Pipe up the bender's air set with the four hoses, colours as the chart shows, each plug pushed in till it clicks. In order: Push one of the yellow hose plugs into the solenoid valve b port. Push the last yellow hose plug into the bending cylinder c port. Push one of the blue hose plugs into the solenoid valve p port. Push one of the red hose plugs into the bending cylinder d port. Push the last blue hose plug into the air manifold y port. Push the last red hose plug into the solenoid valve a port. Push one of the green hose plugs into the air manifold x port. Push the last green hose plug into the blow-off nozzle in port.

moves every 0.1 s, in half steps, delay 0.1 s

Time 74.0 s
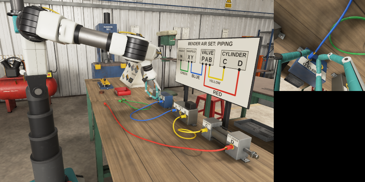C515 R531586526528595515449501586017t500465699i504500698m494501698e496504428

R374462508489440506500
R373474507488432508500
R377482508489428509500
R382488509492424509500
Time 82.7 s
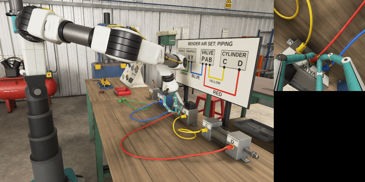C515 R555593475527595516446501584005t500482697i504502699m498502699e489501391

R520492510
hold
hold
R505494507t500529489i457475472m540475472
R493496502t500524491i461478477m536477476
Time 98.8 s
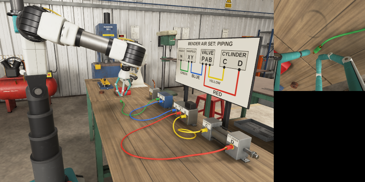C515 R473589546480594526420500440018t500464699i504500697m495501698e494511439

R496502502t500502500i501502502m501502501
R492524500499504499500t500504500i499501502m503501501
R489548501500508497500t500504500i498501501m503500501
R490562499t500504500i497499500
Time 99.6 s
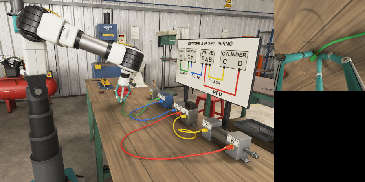C515 R472601546482595527418501443013t500473699i505501700m495502700e492516439

R499508501
Rt500505500
Rt500505498i494497498m509496496
Rt500513496i484491493m519490491
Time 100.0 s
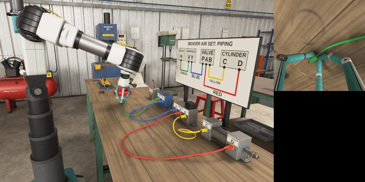C515 R472602546483594528418501443010t500477700i503502699m494502701e491517439

Rt500520493i475486487m529485485
Rt500520493i474485486m530485484
R496502499m530485484
R496486499e505488497
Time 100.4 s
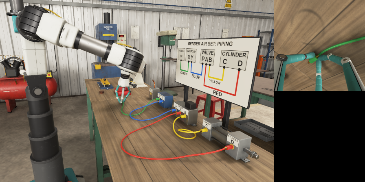C515 R472602546482594528418501443006t500480698i501501698m494501700e491517439

R499466501499502501500
R510432509497514500500t500515496i479488489m526487487
R524408519493530499500t500512497i483490492m522489490
R537410531489554498500
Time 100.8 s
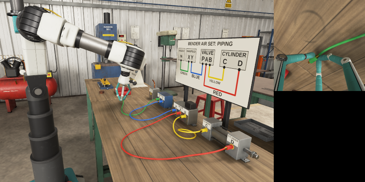C515 R473596547483595527415500447006t500480698i501501698m494501700e493514439

R546428539486572498500t500514496i481490491m524489489
R552452541486586498500t500516495i478488489m526487487
R552464541490592496500t500518494i476487487m529485485
R552476538494594495500t500516495i478488489m526487487
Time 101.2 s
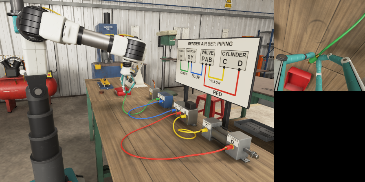C515 R482585553495597525401499486006t500479698i502501698m495501700e494506446

R552482538497594495500t500512496i482490491m522489489
R553490540501594493500
R555494541504594493500
R562502545508592491500t500513497
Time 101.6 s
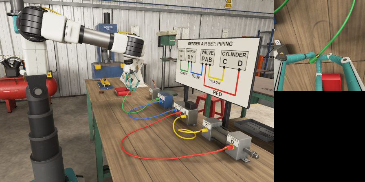C515 R493582559511597521408501540006t500479698i502500699m495501700e493503454

R569512546511586491500
R578534545511572491500
R577552543509554492500t500515496i479489490m525488488
R563556532505532494500t500517495i477487488m527486486
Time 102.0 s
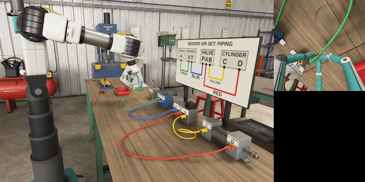C515 R506585567525595518438502578006t500479698i502500699m495501700e490503464

R542546519t500519494i474486486m530485484
R520528507
R506512503501500499500t500512496i482490491m522489489
hold
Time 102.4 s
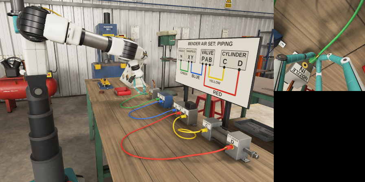C515 R514593570528595517446501584006t500480698i502500698m495501700e486507470

R497498500
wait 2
R507498501501502499500
R516498503503504500500
R519498506
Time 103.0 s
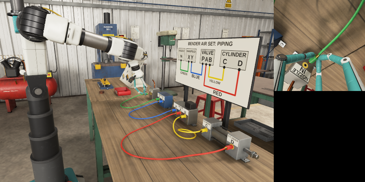C515 R515593570528594517446501584006t500479698i502500699m495501700e486508470

R517496508
R516496506500500500500
R514496505
R514496505
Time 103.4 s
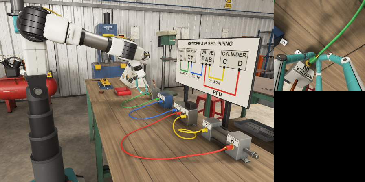C515 R518593571528594517447500585006t500479698i502500699m495501700e485508471

R514496505
Rt500514496i480490490m523488489
Rt500516495i477488488m525487487
R507496501t500518494i474486486m527485485
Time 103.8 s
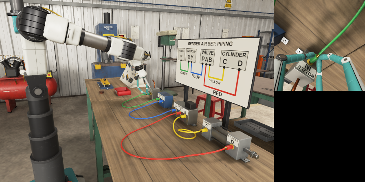C515 R520593572527595517447500585006t500480698i504501699m496502700e485507472

Rt500519494i473485485m528484484
hold
R504496501t500522493i468483482m533481481
R509496502t500532487i458477472m543475470
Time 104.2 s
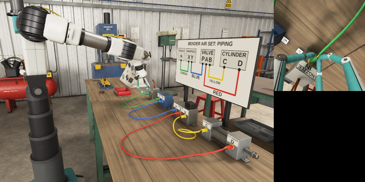C515 R520593572528595517447500585006t500480698i503501699m496502700e485507472

R516496503t500533486i456476470m545474468
R523496504
R527494506t500533487
R530494505
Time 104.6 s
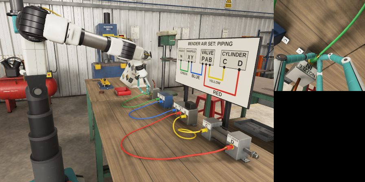C515 R521593572527595517447500585005t500482696i504502699m497503699e484507473

R534494507
hold
hold
hold
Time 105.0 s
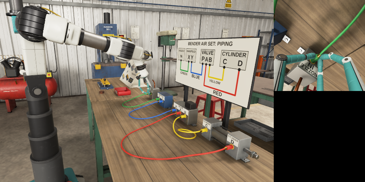C515 R523593572526595516447500585005t500483696i505503699m499504699e483507475

R507496504t500529489i456475472m540474472
R495498503t500524492i461478477m535477477
R487500502t500521493i464480480m532479480
R483500501t500520494i468482482m530481481
